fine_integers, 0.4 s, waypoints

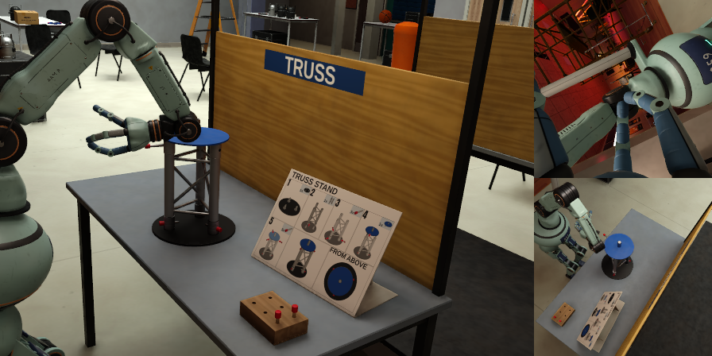R 213 -5 1055, -83 53 -15, -39 -75 -53, 75, tips 0 -116 123, 9 5 146, -9 5 147. Base. Camera -548 -1309 1484, 70 63 -33, 68 -73 6
21302,-463,105513,-19644,-1,14227,7496,0,-11636,12336,879,516,14635,-873,466,14682,0,0,0

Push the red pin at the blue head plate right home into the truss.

23920,-1831,103094,-16875,6028,13410,7485,0,-11555,12403,883,527,14632,-854,444,14700,4,0,0
